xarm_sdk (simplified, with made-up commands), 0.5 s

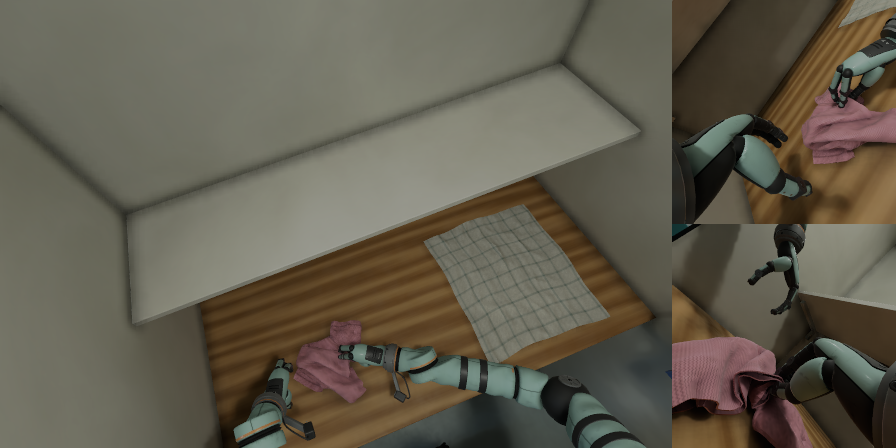R 543 26 45, 47 53 -71, 47 52 71, 0, tips 12 30 105, 19 41 105, 4 40 105. L 522 167 133, 0 0 -100, -93 37 0, 59, tips 13 -4 105, 18 -75 105, 4 -75 105. Base. Camera 333 36 1003, 50 -15 -85, -45 -88 -11
right.set_servo_cartesian([543.4, 26.1, 44.7, 134.9, -0.1, 138.1])
right.set_gripper_position(0)
right.move_thumb(12.4, 30.2, 105.0)
right.move_index(19.0, 41.2, 105.2)
right.move_middle(4.3, 40.1, 105.1)
left.set_servo_cartesian([521.7, 166.8, 133.1, -179.9, 0.0, -111.6])
left.set_gripper_position(622)
left.move_thumb(12.8, -3.7, 105.0)
left.move_index(17.7, -75.2, 105.5)
left.move_middle(3.5, -75.3, 105.1)
base.move(0.0, 0.0, 0.0)

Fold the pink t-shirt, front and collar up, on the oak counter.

right.set_servo_cartesian([541.1, 21.1, 61.1, 134.7, 0.3, 137.1])
right.set_gripper_position(5)
right.move_thumb(17.6, 67.0, 84.0)
right.move_index(14.0, 17.2, 91.2)
right.move_middle(4.3, 28.1, 98.1)
left.move_thumb(12.9, -3.4, 105.0)
left.move_index(17.7, -75.2, 105.6)
left.move_middle(3.6, -75.4, 105.0)
